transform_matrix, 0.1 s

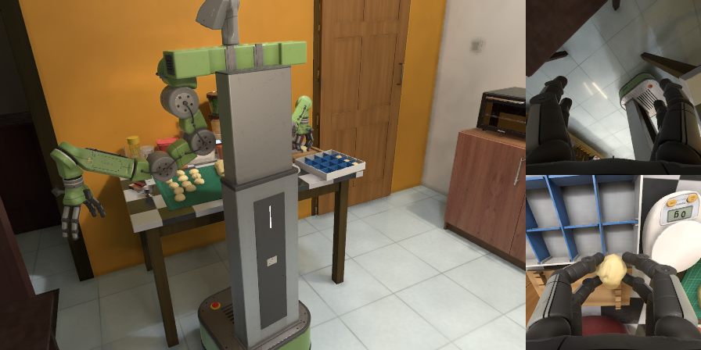R 332 -583 95, 0 1 -100, 9 100 1, 24, tips 19 -20 146, 18 20 146, -18 20 147, -18 -21 146. L 103 588 138, 0 0 -100, 69 -72 0, 126, tips 18 74 147, 18 -74 147, -18 -74 147, -18 74 147. Base. Camera -1162 665 754, 77 -50 -39, -56 -83 -4
right matrix: -0.996 0.089 -0.005 0.332 0.089 0.996 0.013 -0.583 0.006 0.013 -1.000 0.095; gripper: 0.024; thumb: 0.019 -0.020 0.146; index: 0.018 0.020 0.146; middle: -0.018 0.020 0.147; ring: -0.018 -0.021 0.146
left matrix: 0.722 0.692 -0.001 0.103 0.692 -0.722 0.001 0.588 0.000 -0.002 -1.000 0.138; gripper: 0.126; thumb: 0.018 0.074 0.147; index: 0.018 -0.074 0.147; middle: -0.018 -0.074 0.147; ring: -0.018 0.074 0.147
base: 0.000 0.000 0.000

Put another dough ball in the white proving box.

right matrix: -0.998 0.066 0.001 0.317 0.066 0.998 0.002 -0.642 -0.001 0.002 -1.000 0.090; gripper: 0.022; thumb: 0.019 -0.020 0.147; index: 0.018 0.019 0.146; middle: -0.018 0.019 0.146; ring: -0.018 -0.019 0.146
left matrix: 0.722 0.692 -0.001 0.103 0.692 -0.722 0.003 0.588 0.001 -0.003 -1.000 0.138
